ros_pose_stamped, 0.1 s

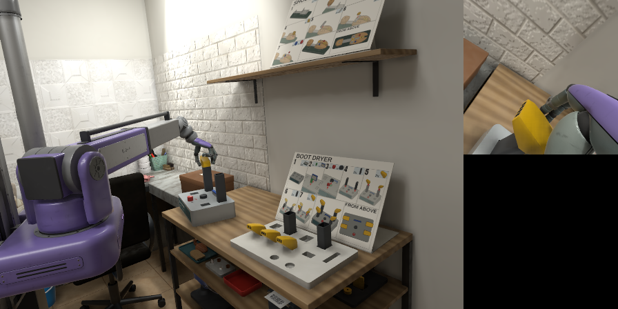R 523 690 219, 0 -6 -100, 100 6 0, 53, tips 15 14 122, 24 81 123, 6 82 123, -9 32 76, -19 31 69. Camera 237 -778 529, 27 94 -19, 95 -29 -9
pose: {position: {x: 0.5233, y: 0.6902, z: 0.2186}, orientation: {x: 0.686, y: 0.727, z: -0.021, w: 0.021}}
gripper: {position: 0.0531}
thumb: {thumb_x: 0.0152, thumb_y: 0.0135, thumb_z: 0.1221}
index: {index_x: 0.0237, index_y: 0.0815, index_z: 0.1234}
middle: {middle_x: 0.0062, middle_y: 0.0817, middle_z: 0.1233}
ring: {ring_x: -0.0088, ring_y: 0.0316, ring_z: 0.0758}
little: {little_x: -0.0187, little_y: 0.0315, little_z: 0.0694}

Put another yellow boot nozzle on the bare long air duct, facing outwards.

pose: {position: {x: 0.5238, y: 0.6891, z: 0.2204}, orientation: {x: 0.686, y: 0.727, z: -0.021, w: 0.021}}
gripper: {position: 0.0529}
thumb: {thumb_x: 0.0154, thumb_y: 0.0133, thumb_z: 0.1221}
index: {index_x: 0.0237, index_y: 0.0820, index_z: 0.1234}
middle: {middle_x: 0.0061, middle_y: 0.0809, middle_z: 0.1233}
ring: {ring_x: -0.0092, ring_y: 0.0319, ring_z: 0.0765}
little: {little_x: -0.0176, little_y: 0.0324, little_z: 0.0708}
